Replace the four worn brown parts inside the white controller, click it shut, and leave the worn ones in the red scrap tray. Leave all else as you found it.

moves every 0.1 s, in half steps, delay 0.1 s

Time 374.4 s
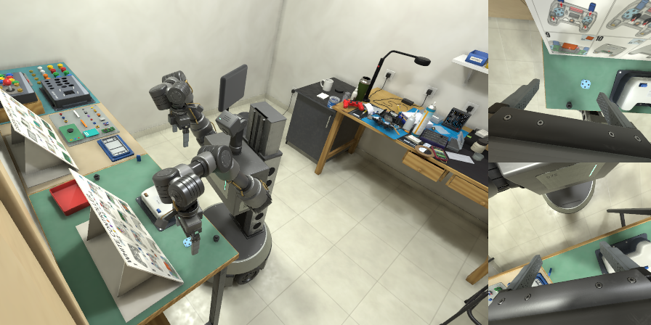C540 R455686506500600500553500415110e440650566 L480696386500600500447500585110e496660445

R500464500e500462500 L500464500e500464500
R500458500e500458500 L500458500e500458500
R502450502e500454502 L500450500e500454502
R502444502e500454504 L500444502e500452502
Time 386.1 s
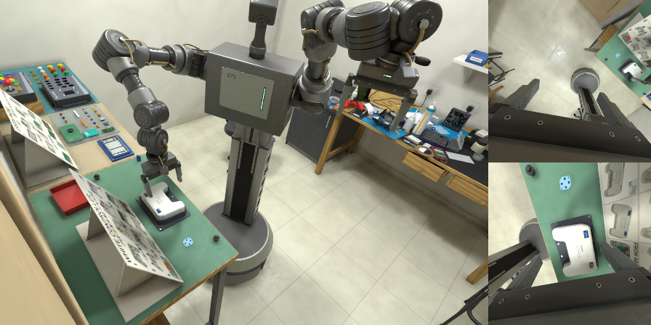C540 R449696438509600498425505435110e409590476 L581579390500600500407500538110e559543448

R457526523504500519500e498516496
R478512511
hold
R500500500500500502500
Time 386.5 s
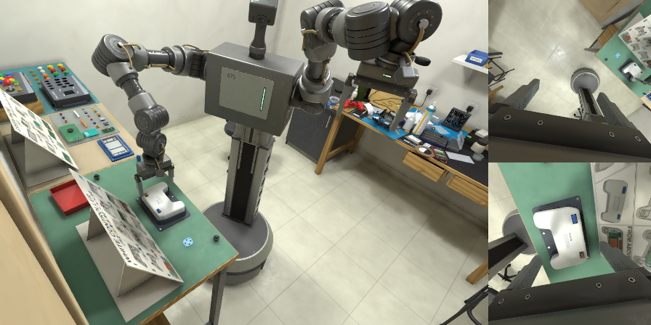C540 R443700441501600500424500435110e409592476 L581579390500600500407500538110e559543448

hold
hold
R500498500500500500482
hold
hold
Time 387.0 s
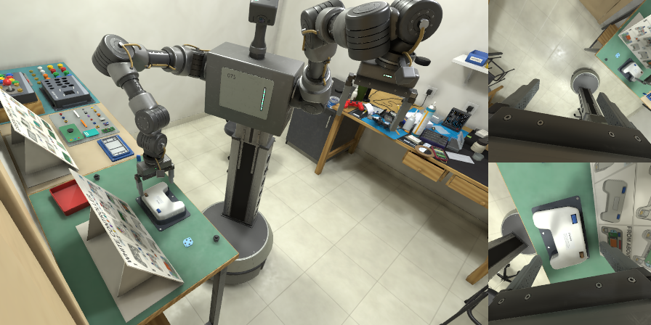C540 R443700441500600500424500435110e409592476 L581579390500600500407500538110e559543448

hold
hold
hold
R500504500
R500516502e490524499
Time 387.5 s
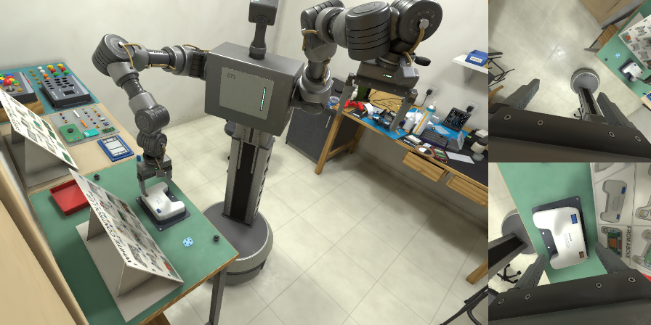C540 R443700441500600500424500435092e409592476 L581579390500600500407500538110e559543448

R500530502e486542496
R500550502e491554491
R500564500e500558486
R502570500e497566488
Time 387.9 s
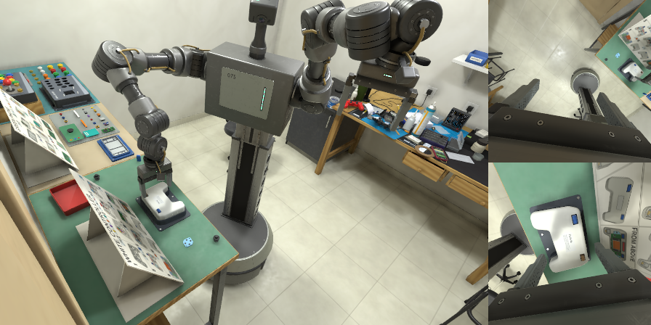C540 R443706441500600500424500435092e408601474 L581579390500600500407500538110e559543448

R502564500500498500500e493568493
R502548500
R500532502
R500514500
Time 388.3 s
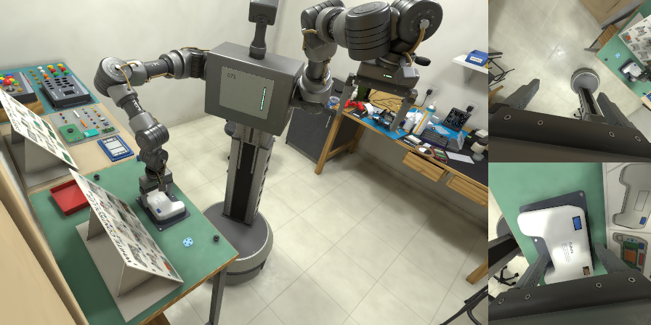C540 R444718441500600500425500434092e407611473 L581579390500600500407500538110e559543448

hold
R500500500
hold
hold
R500500500500500500478
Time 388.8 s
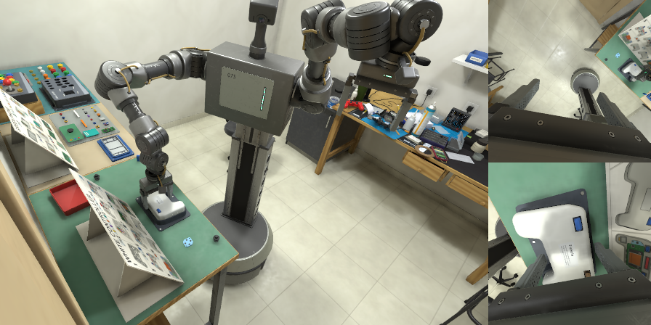C540 R444719441500600500425500434092e407612473 L581579390500600500407500538110e559543448

hold
hold
hold
hold
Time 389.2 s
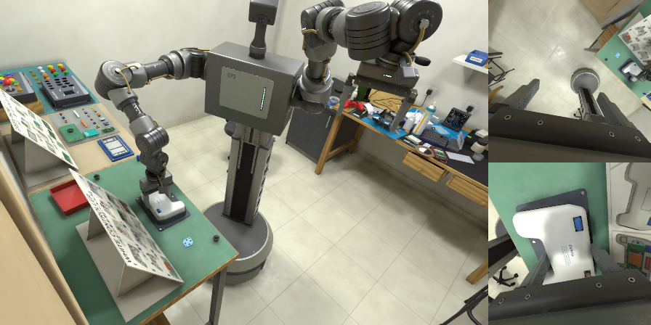C540 R444719441500600500425500434078e407612473 L581579390500600500407500538110e559543448

hold
R500494500
R500488500500500500490
R500478500
R500470500
R500450500
R500440502
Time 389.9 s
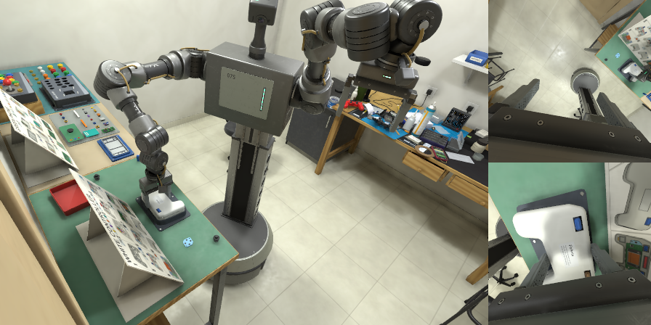C540 R444716441500600500425500434077e407608474 L581579390500600500407500538110e559543448

R492440515
R475456541
R459480574
R448496592
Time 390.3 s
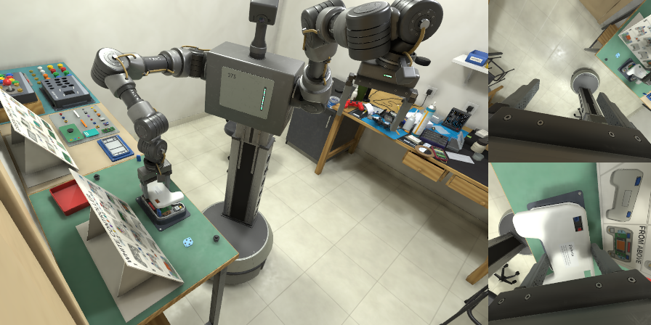C540 R441706446500600500425500434077e401602480 L581579390500600500407500538110e559543448

R445506602
R443510604e425524584
R443516602500502500500
R445522600e432544592
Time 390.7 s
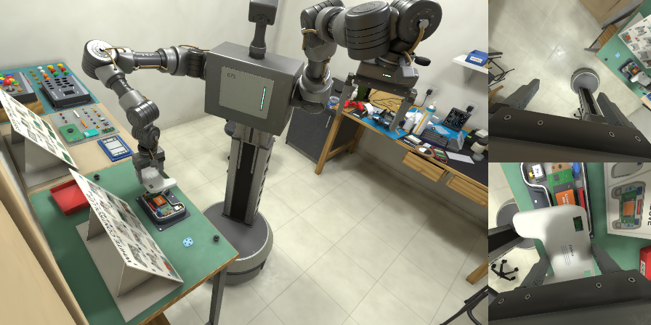C540 R431707465500600500425500434077e386605496 L581579390500600500407500538110e559544448

R451538591e441552587
R456560579e455566575
R469578557e472566549
R484580528
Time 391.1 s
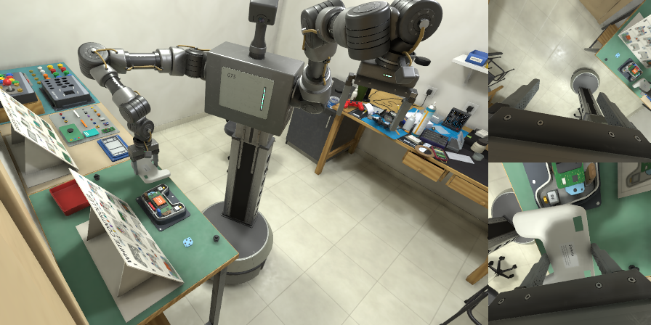C540 R421716481500600500424500435077e377616510 L581579390500600500407500538110e559543448

R495568505
R500548498
R500526498e500524502
Re500514504
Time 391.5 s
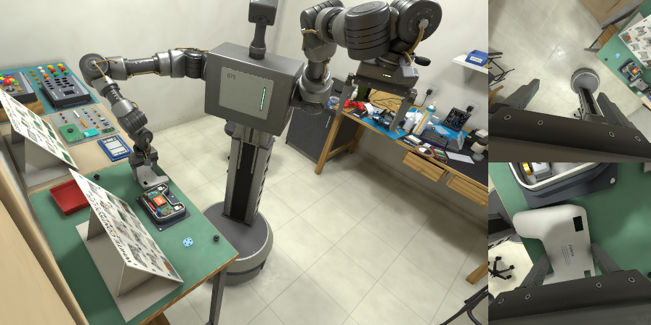C540 R420727483500600500424500435077e377624510 L581579390500600500407500538110e559543448

hold
hold
hold
R502500500500500500510
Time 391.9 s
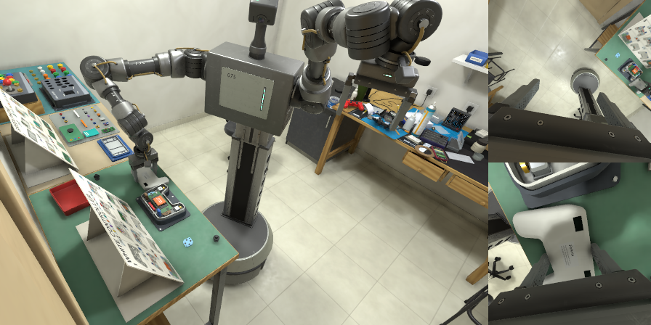C540 R420728483500600500424500435077e377624511 L581579390500600500407500538110e559543448

hold
hold
hold
R500500500
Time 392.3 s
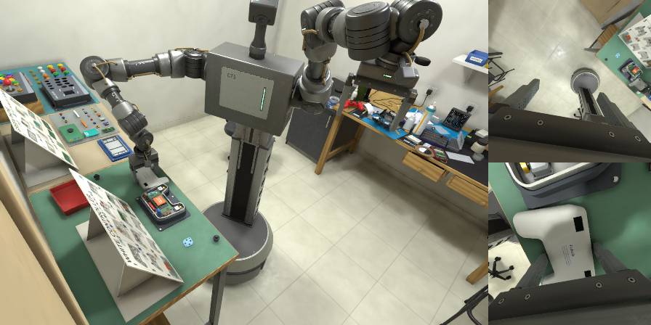C540 R420728483500600500424500435087e377625510 L581579390500600500407500538110e559543448

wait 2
R500492500
R500484500
R500478500
R500480500
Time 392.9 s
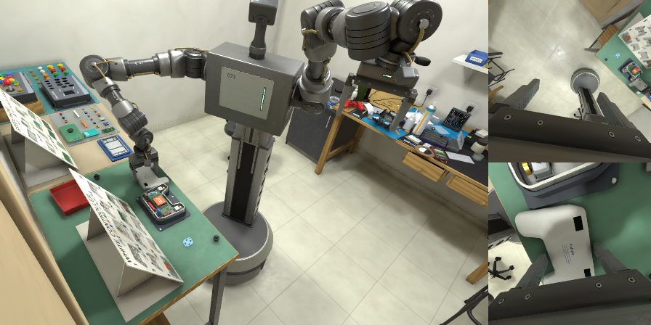C540 R420726483500600500424500435087e377623511 L581579390500600500407500538110e559543448

R500486500
hold
hold
hold
R502484498500500500460
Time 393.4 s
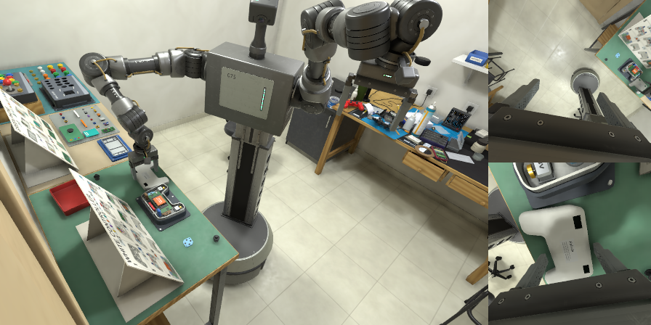C540 R420724483500600500424500435087e377622511 L581579390500600500407500538110e559543448

R505466493500500500460
R520446468500500500460
R537440442500500500460
R552450418500500500460
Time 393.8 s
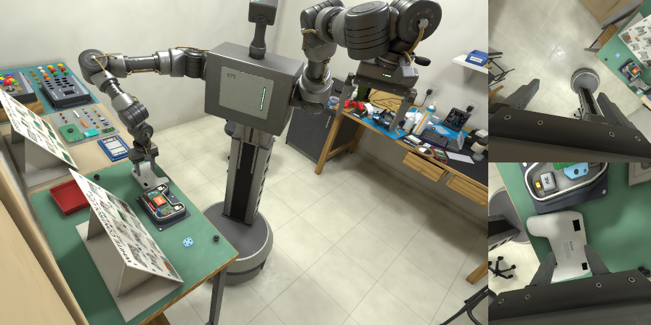C540 R423716478500600500424500435040e379616506 L581578390500600500407500538110e559543448

R560470405500500500469
R563488399e566488403
R560496405e567492411
R548498423
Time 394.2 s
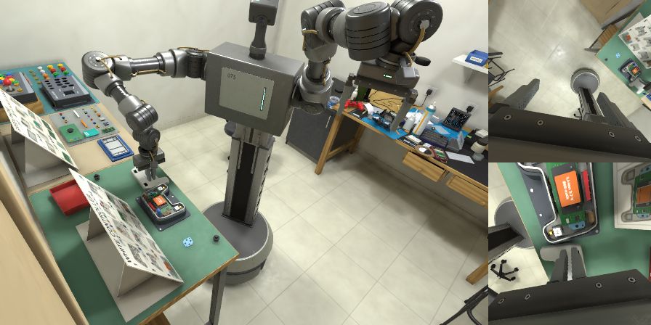C540 R435712460500600500424500435008e391613489 L581579390500600500407500538110e559543448

R533500448
R515500476
R505500491
hold
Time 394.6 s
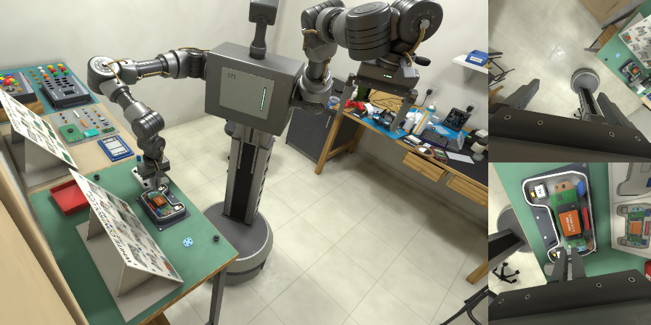C540 R439712453500600500424500435008e396613483 L581579390500600500407500538110e559543448

hold
L500500500
hold
hold
hold
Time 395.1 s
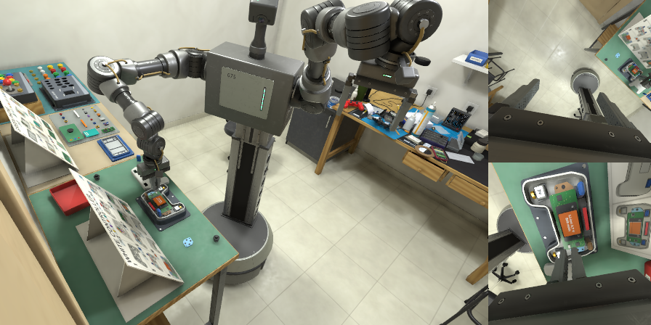C540 R439712453500600500424500435008e395613483 L581579390500600500407500538110e559543448

R500518502
R500536502500498500500
R500544504
R500536502
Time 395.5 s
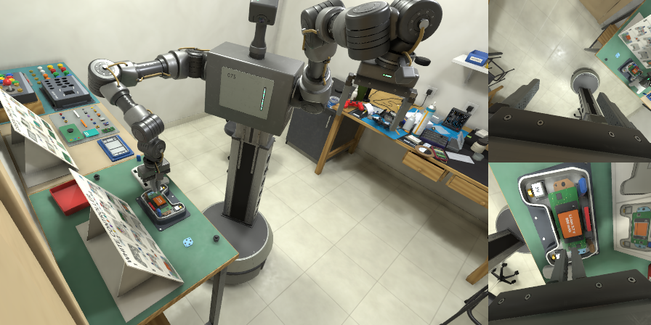C540 R439717453500600500425500434008e396617483 L581579390500600500407500538110e559543448

R500520500
R500508500
hold
hold
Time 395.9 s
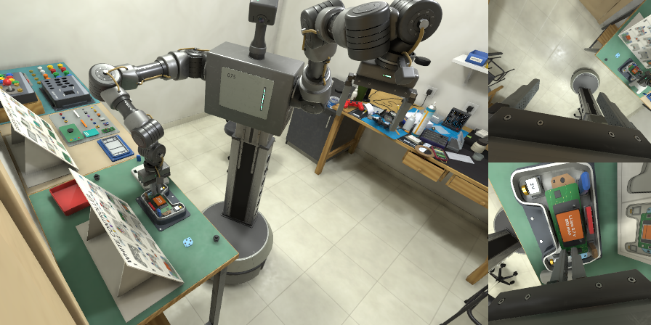C540 R439720453500600500425500434008e396619483 L581579390500600500407500538110e559543448

hold
R500500500500500500492
hold
hold
hold
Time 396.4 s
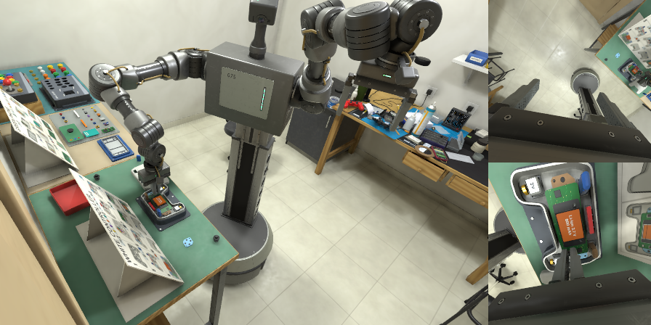C540 R439720453500600500425500434004e396619483 L581579390500600500407500538110e559543448

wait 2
R500494500
R500482500
R500462500
R500440502
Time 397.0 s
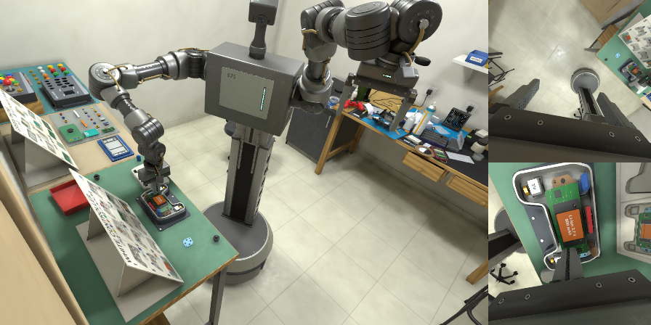C540 R439717453500600500425500434003e396617483 L581579390500600500407500538110e559543448

R480440514
R443464539
R410490560e433486585
R395504570e427494602
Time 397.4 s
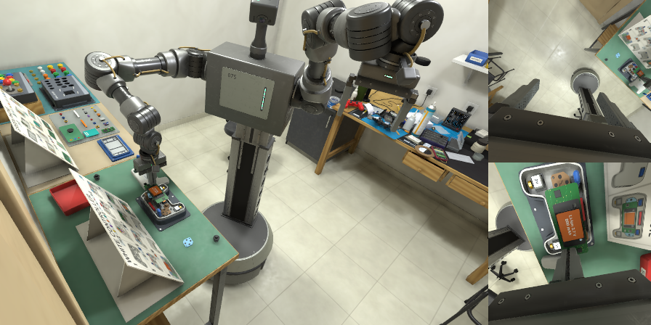C540 R428709461500600500425500434003e388611492 L581579390500600500407500538110e559543448

R395508570e433498607
R397514570e441506608
R408528563
R423554553
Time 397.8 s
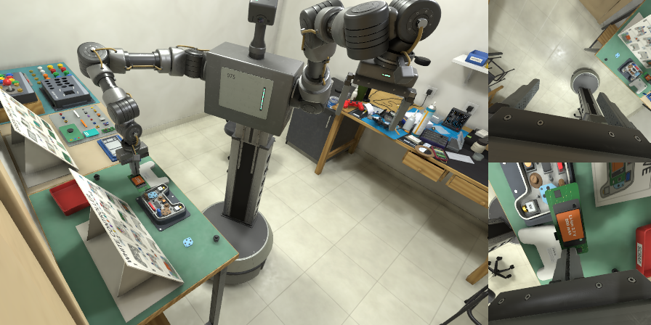C540 R411712472500600500425500434003e377612512 L581578390500600500407500538110e559543448

R447572538
R472574519
R491560505
R500542500
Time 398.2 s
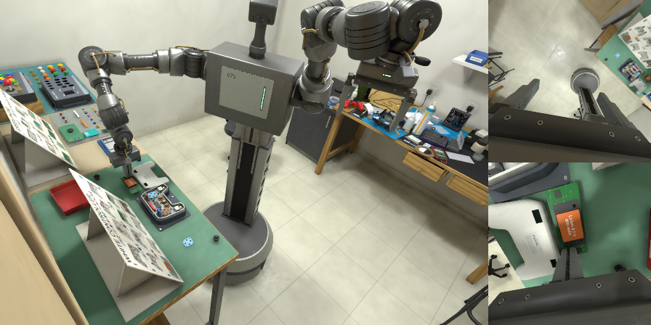C540 R404725477500600500425500434003e374620518 L581579390500600500407500538110e559543448

R502522500
R502508500
hold
R500500500
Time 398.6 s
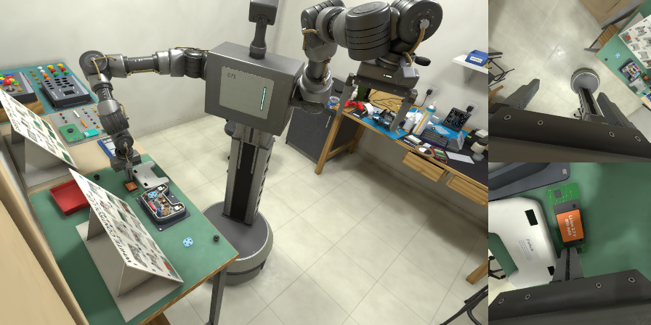C540 R404728477500600500425500434003e375622517 L581579390500600500407500538110e559543448

hold
R500500500500502500510
R500500500500502500506
hold
hold
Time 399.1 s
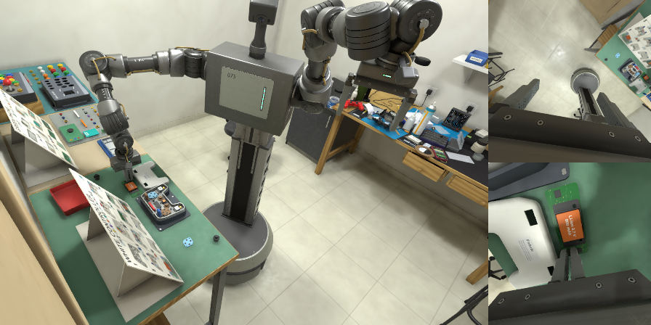C540 R404728477500600500424500435009e375622517 L581579390500600500407500538110e559543448

hold
hold
R502484500
R502466496
R512438485
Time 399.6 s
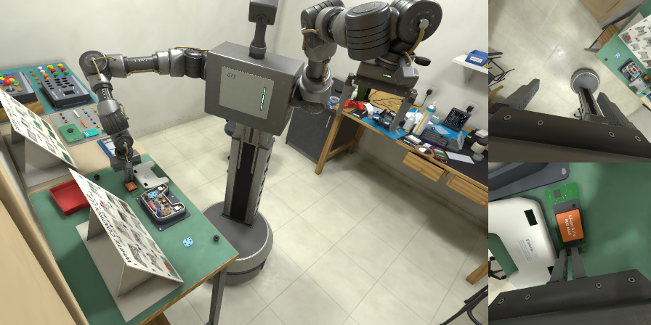C540 R404726477500600500424500435009e374621518 L581579390500600500407500538110e559543448

R526424471e509450477
R546430449
R563448431
R575470416
